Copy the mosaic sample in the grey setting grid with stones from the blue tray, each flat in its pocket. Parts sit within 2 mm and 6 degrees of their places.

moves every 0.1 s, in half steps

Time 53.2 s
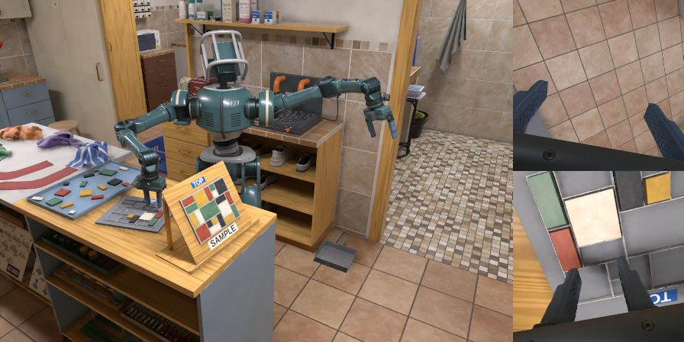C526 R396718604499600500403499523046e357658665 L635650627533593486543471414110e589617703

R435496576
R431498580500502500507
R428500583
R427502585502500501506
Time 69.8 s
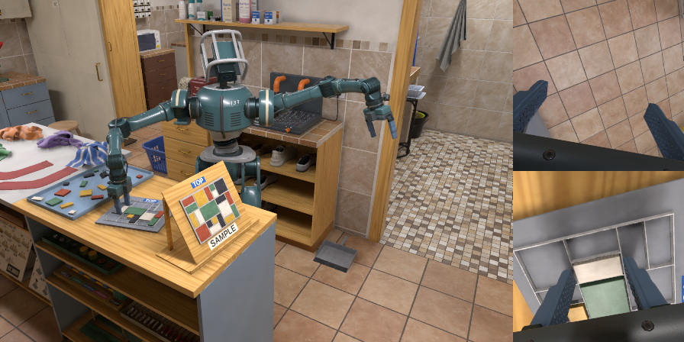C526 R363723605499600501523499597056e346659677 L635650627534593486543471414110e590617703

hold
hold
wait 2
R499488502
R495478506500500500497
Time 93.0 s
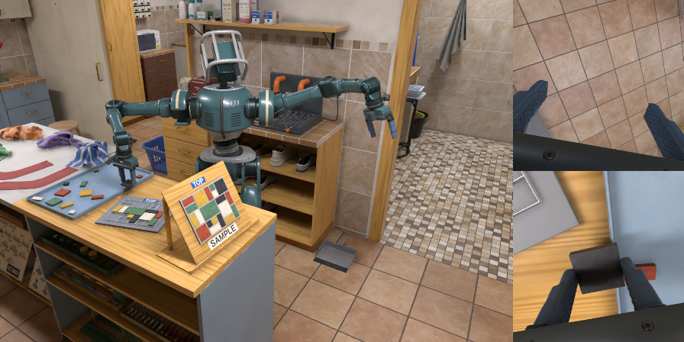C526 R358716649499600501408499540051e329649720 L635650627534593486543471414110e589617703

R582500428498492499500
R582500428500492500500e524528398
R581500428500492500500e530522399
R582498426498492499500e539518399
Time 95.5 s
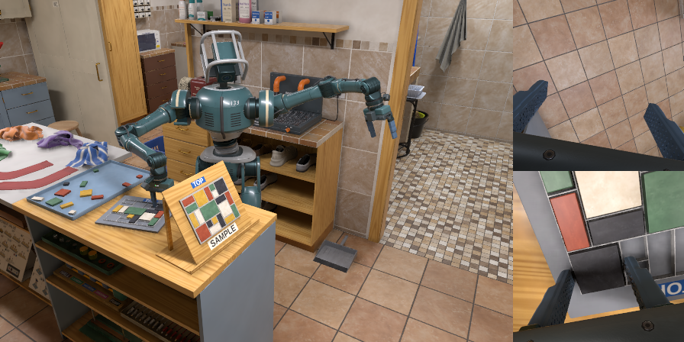C526 R404724609499600500403499523059e357664667 L635650627534593486543471414110e589617703

hold
hold
R499490502
R494478504500502500497
R474472508500510500500
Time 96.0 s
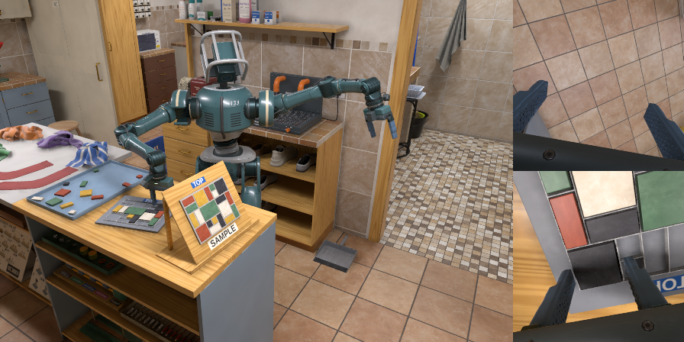C526 R403721609499600500403499524056e356663667 L635650627534593486543471414110e589617703

R452476517500520500496
R429484524500530500500
R411492529500534500495
R398498534502536501500
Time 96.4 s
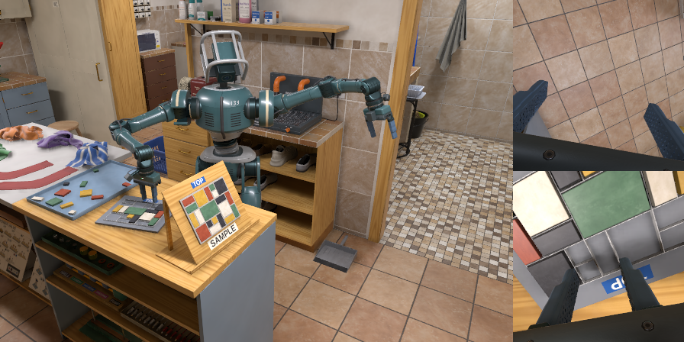C526 R387718615499600500410499544047e347661675 L635650627533593486543471414110e589617703

R394500536500536500496
R392500537500538500500
R390500536500536500496
R390500536502536501500
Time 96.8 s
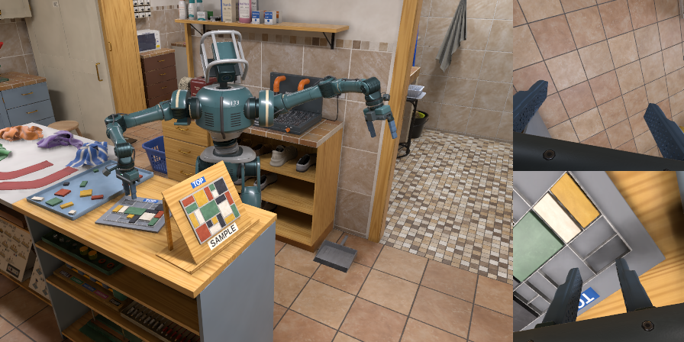C526 R364718622499600500425499566039e338658690 L635650627533593486543471414110e589617703

R390500536502536501500
R391500535500536500500
R388500536500538500500
R397502535500538500500
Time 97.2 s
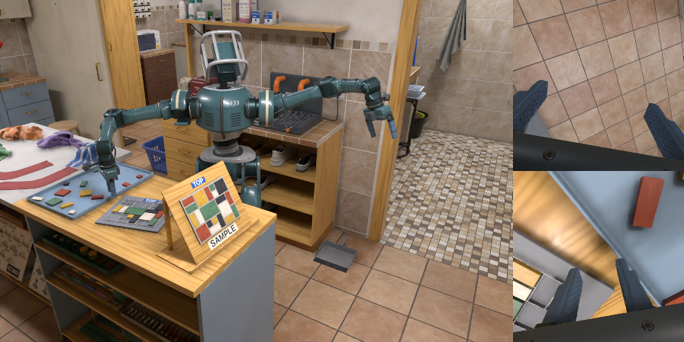C526 R344718629499600501443499582039e332655702 L635650627534593486543471414110e589617703

R403504532500538500500
R422506525499536502500
R435508520500534500500
R458508513500526500500
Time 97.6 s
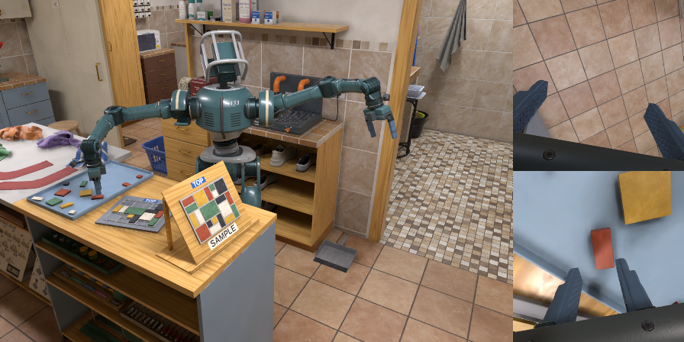C526 R326719635500600501468499595039e331654709 L635650627534593486543471414110e589617703

R473508510502520501500
R489506504
R497502501
R500500500
hold
R500502500
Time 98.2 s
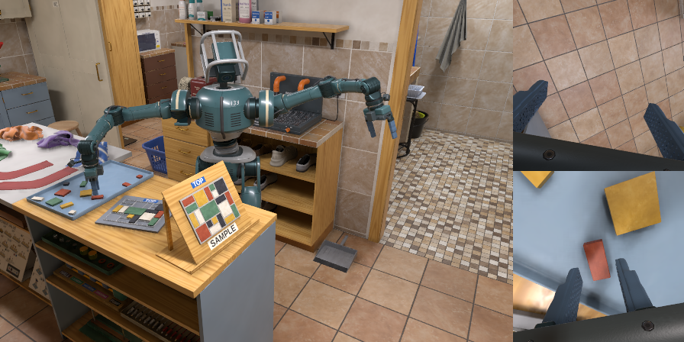C526 R324720636499600502474498597039e331654709 L635650627534593486543471414110e589617703

R500514500
R501526498
R499526497
R498520499
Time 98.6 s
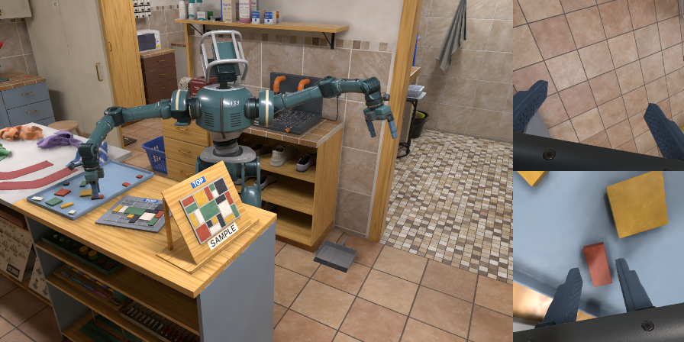C526 R324724636499600502474498597039e331655708 L635650627534593486543471414110e589617703

R500512500
R502508501
hold
hold
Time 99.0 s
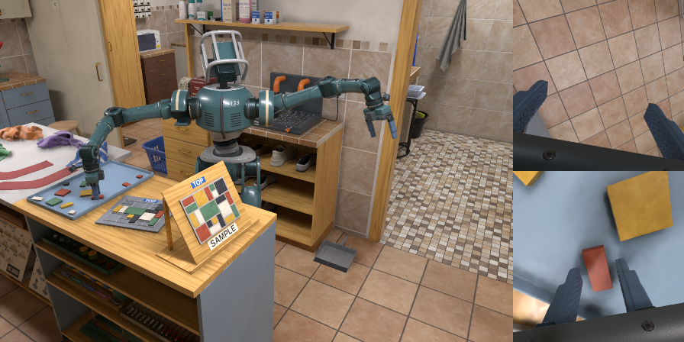C526 R324726636499600502474498597039e331655708 L635650627534593486543471414110e589617703

R498500499498500499479
hold
hold
hold
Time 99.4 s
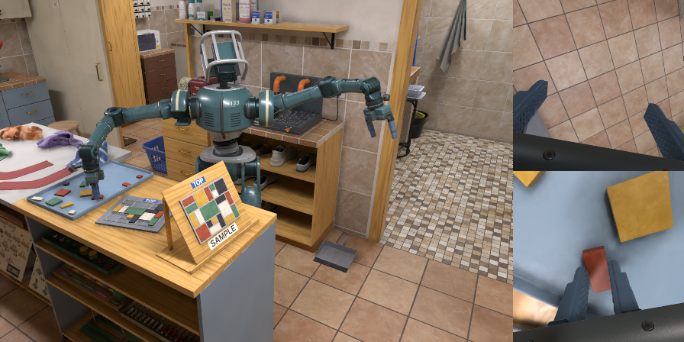C526 R323726636500600501474499597023e331655709 L635650627534593486543471414110e589617703

hold
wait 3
R502492501
R503484499
R508474497
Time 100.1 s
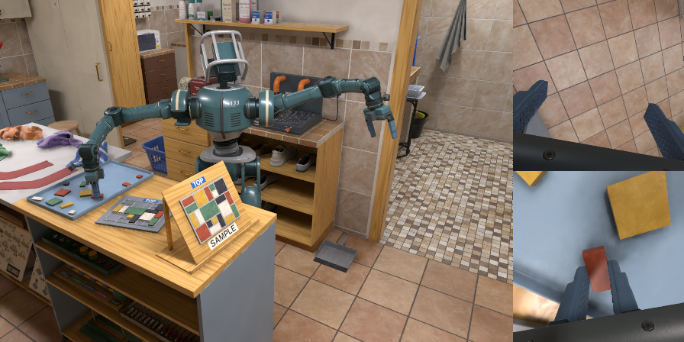C526 R324724636500600501474499597023e331655709 L635650627534593486543471414110e589617703

R519466493500498500500
R537464487502490501500
R555468482502480501500e502492481
R572478474500470500500
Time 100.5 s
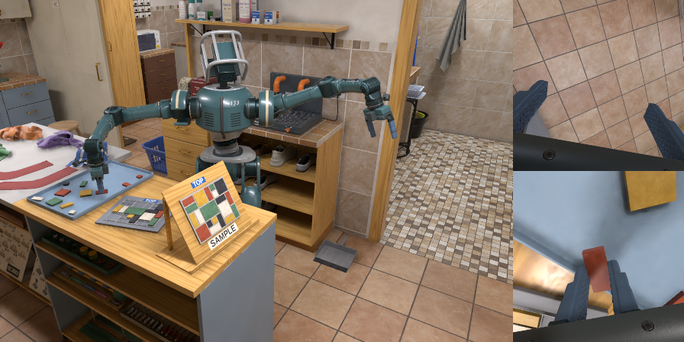C526 R333717633499600501465499594023e331654707 L635650627534593486543471414110e589617703

R580488471500466500500
R582496472500464500500
R583498470500464500500
R583500470500462500500
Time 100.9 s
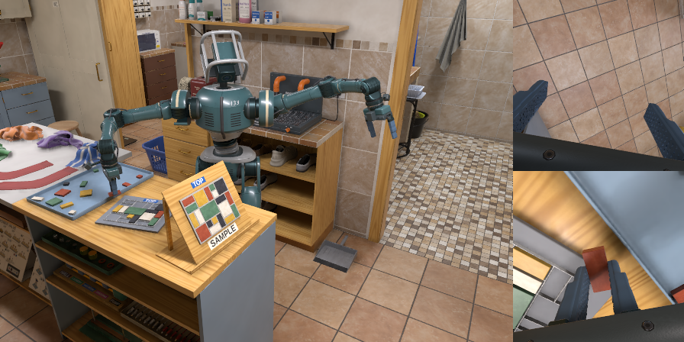C526 R350716626499600501442498581023e333655700 L635650627534593486543471414110e589617703

R584500471500462500500
R583500470501464498500
R583500470501464498500
R583502470500464500500
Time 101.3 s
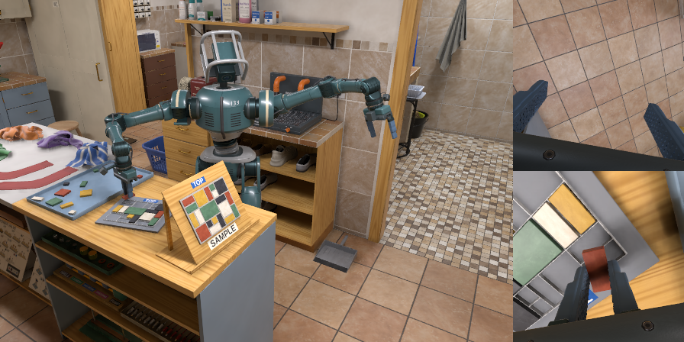C526 R365716621499600501424498565023e337657690 L635650627534593486543471414110e589617703

R582502472498464499500
R576504474498464499500
R567508476500464500500
R553512481500464500500e526504464
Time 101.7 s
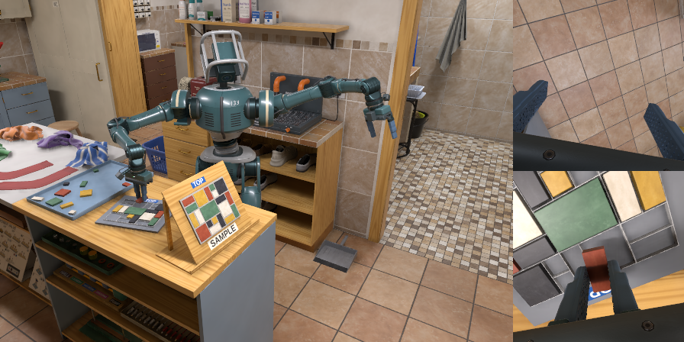C526 R382717615499600501409498541023e344660680 L635650627534593486543471414110e589617703

R541512484500464500500e519498474
R527508490498472499500e512500484
R513506495500482500500
R504504500500492500500
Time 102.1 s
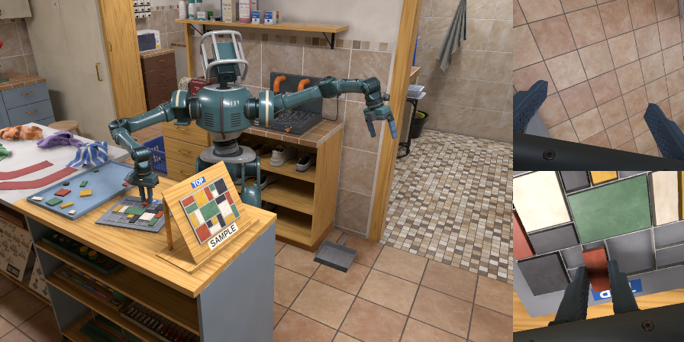C526 R387719613499600500403499523023e347660676 L635650627534593486543471414110e589617703

hold
R500500500
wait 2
R500506500500498500500
R500512500
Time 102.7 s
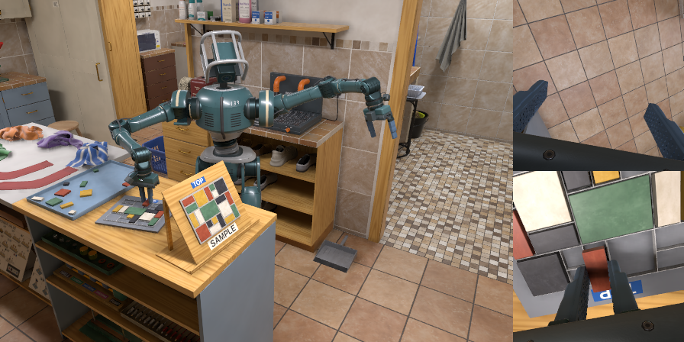C526 R387720613499600500403499522023e347660676 L635650627534593486543471414110e589617703

R500516500
R500514500
R500512500
R500512500500500500510
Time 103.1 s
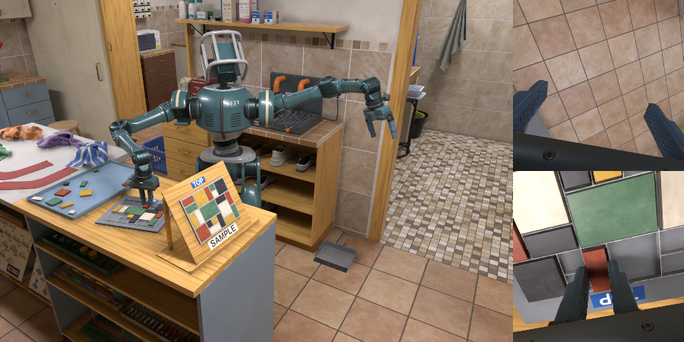C526 R387723613499600500403499522024e347661676 L635650627534593486543471414110e589617703

R500508500500500500508
hold
hold
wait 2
R498490499
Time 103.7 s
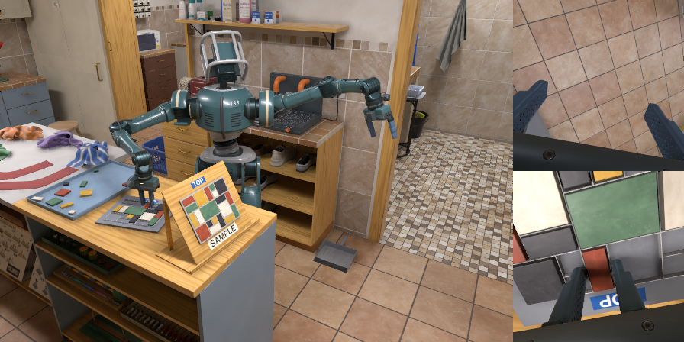C526 R387724613499600500403499522031e347662676 L635650627534593486543471414110e589617703

R495480502500500500504
R479474508500496500500
R459476516500490500506
R437482526500486500500
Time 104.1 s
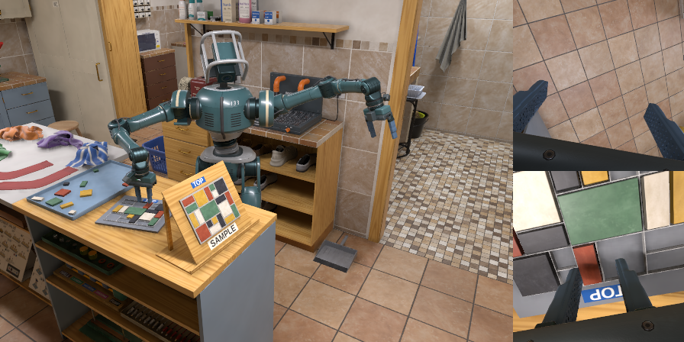C526 R383719615499600500402499519041e345660679 L635650627534593486543471414110e589617703

R423490532500484500506
R410496535500484500500
R408500536501482498507
R404500539503482499500
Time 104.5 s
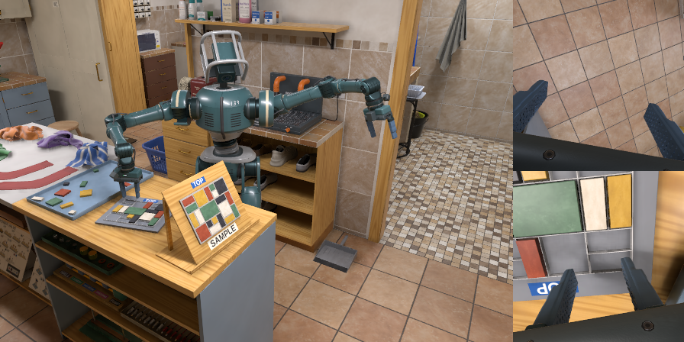C526 R365718622499600500400499507054e337657691 L635650627533593486543471414110e589617703

R404500539502484501506
R402500538499484502500
R402500538500484500506
R402500538500484500500
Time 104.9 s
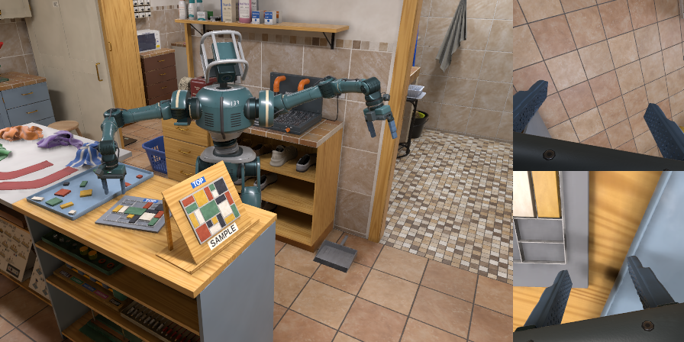C526 R345718630499600501400499495066e332655703 L635650627533593486543471414110e589617703

R402500538500482500500
R402500538500482500500
R402500538500484500500
R407502538500484500500
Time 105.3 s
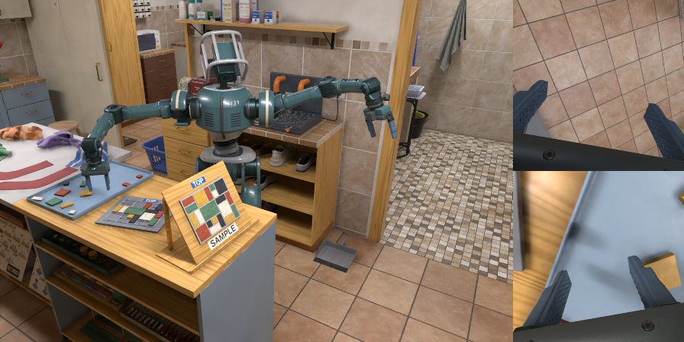C526 R327718637500600501401500484066e330652712 L635650627534593486543471414110e589617703

R418504534500482500500
R432508527499482502500
R444510520501484503500
R462508515502488501500
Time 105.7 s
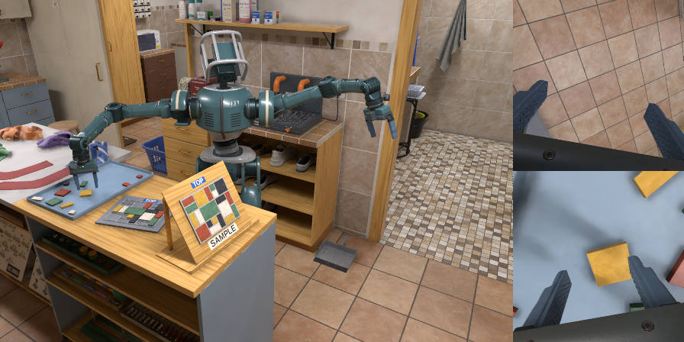C526 R310719644499600501404500471066e329651715 L635650627534593486543471414110e589617703

R478506509500492500500
R489504504
hold
hold
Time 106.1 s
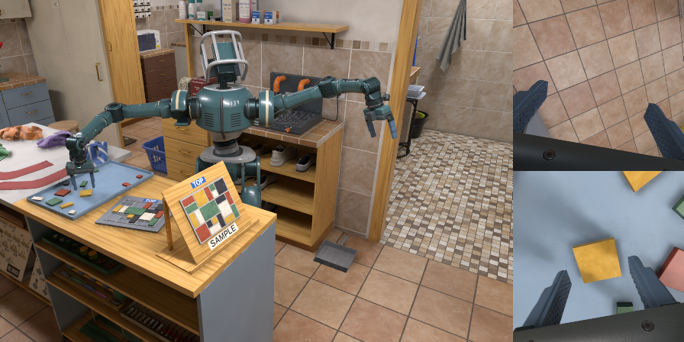C526 R307720645499600501405500468066e329651715 L635650627534593486543471414110e589617703

R500500500
R500502500
R500514500
R502526501
R501528503
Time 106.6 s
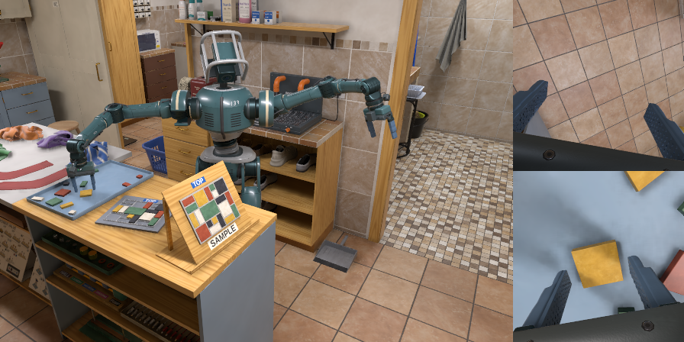C526 R307723645499600501405500468066e330652715 L635650627534593486543471414110e589617703

R499520502
R500512500500498500500
R501506498
hold
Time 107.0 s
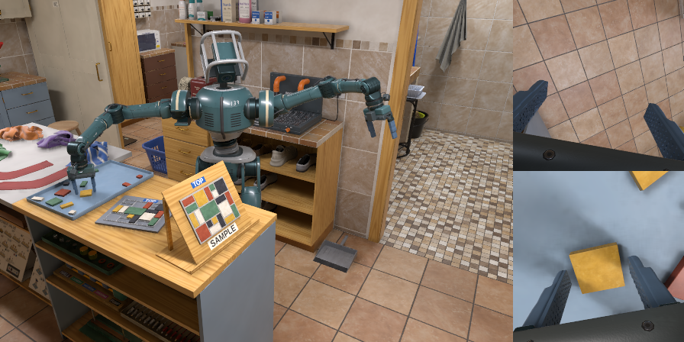C526 R307726646499600501406500467066e330653714 L635650627534593486543471414110e589617703

R500502500
R500500500500500500481
hold
hold
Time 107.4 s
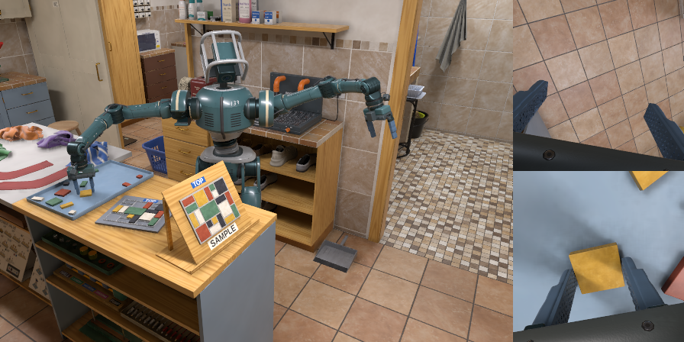C526 R307726646499600501406500467051e330653714 L635650627534593486543471414110e589617703

hold
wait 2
R503492499500500500495
R505482498
R513468495
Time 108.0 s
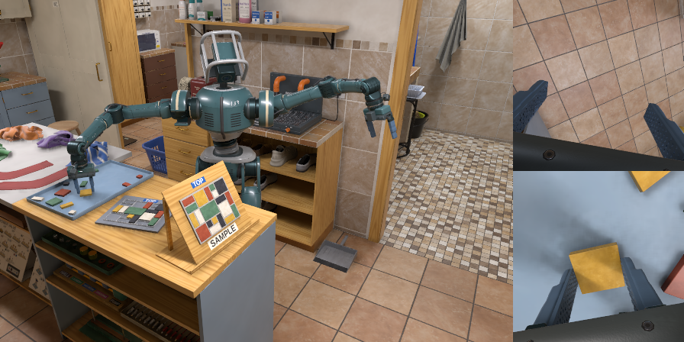C526 R307724645499600501406500467051e330652715 L635650627534593486543471414110e589617703

R527460490500502500500
R551462480500506500500
R574472471500512500500
R593484462500518500500
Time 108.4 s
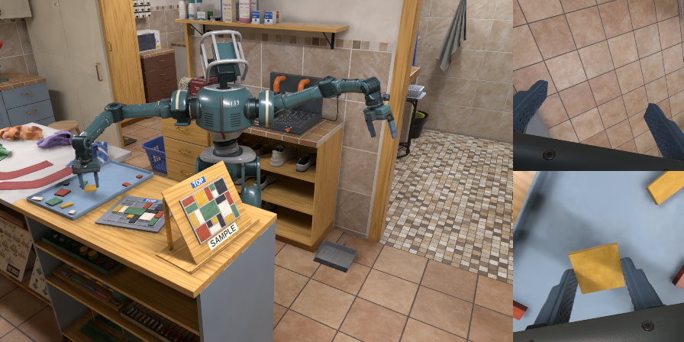C526 R315718642499600501405500470051e330652714 L635650627534593486543471414110e589617703

R599494458500520500500e504504464
R603498456501522498500e508504455
R605500455500522500500
R605500457500522500500
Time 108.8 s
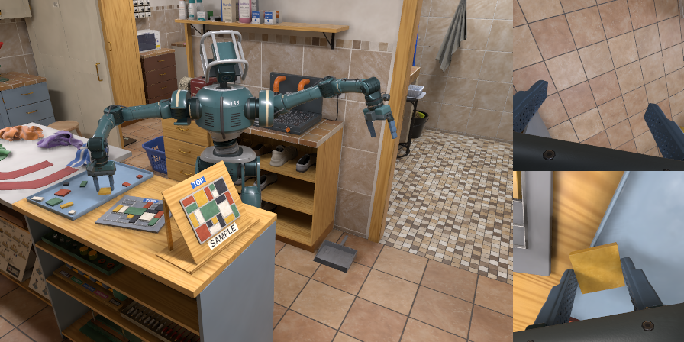C526 R338716632499600501401499486051e331653706 L635650627534593486543471414110e589617703

R606500457500522500500
R604500458501522498500
R602502457500522500500
R595504459500522500500
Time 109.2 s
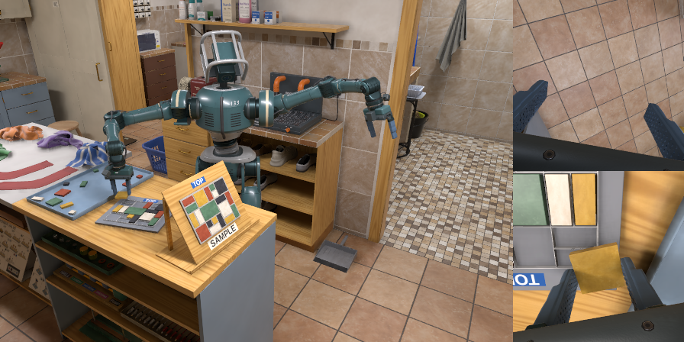C526 R360717623499600501400499502051e336656693 L635650627534593486543471414110e589617703

R586506463498522499500
R568508473498522499500
R551512480500522500500
R531510486500516500500
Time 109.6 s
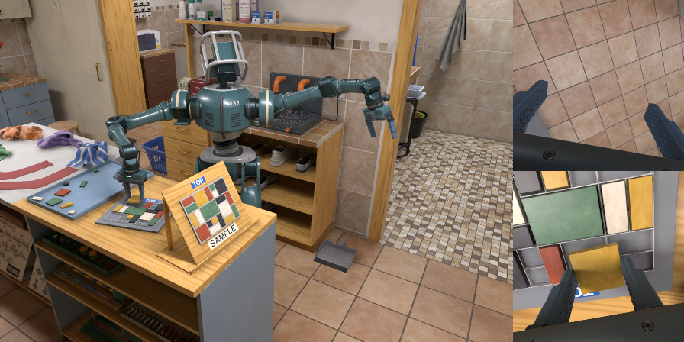C526 R375718617499600501402499518051e341659683 L635650627534593486543471414110e589617703

R517508492500510500500
hold
R502502501500502500500
hold
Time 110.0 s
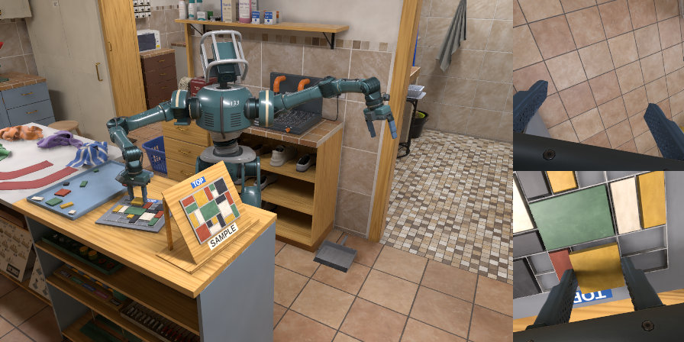C526 R377719616499600501403499523051e342660682 L635650627534593486543471414110e589617703

hold
R500504500
R500510500
R500514500
R501512498
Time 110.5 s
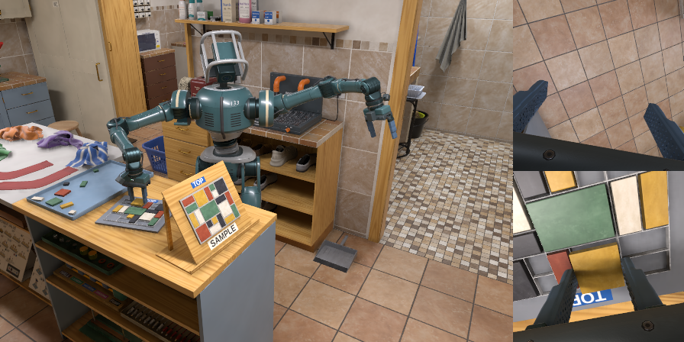C526 R377721616499600501403498522051e343660682 L635650627534593486543471414110e589617703

R501508498
R500506500500500500510
R500504500500500500508
hold
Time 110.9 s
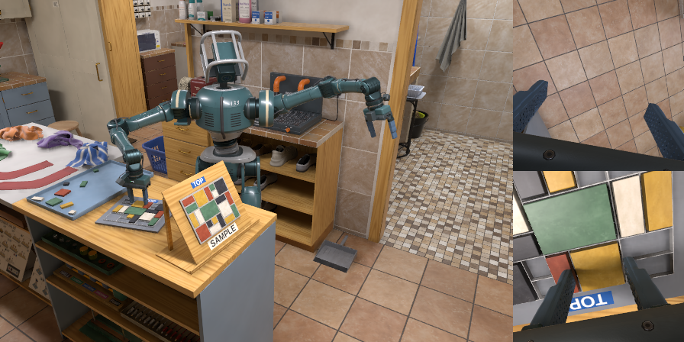C526 R377723616499600501403499522059e343661682 L635650627534593486543471414110e589617703

hold
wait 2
R494492504
R487482509500502500500
R471478519500512500500
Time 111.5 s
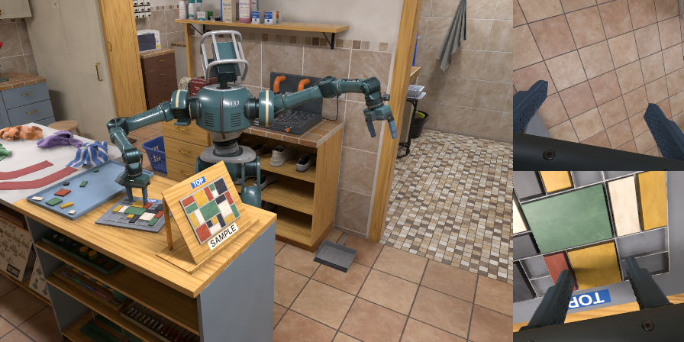C526 R376721617499600501403498523059e342660683 L635650627534593486543471414110e589617703

R453480529500522500503
R435486540500530500500
R421492549500534500500
R411498557500536500500
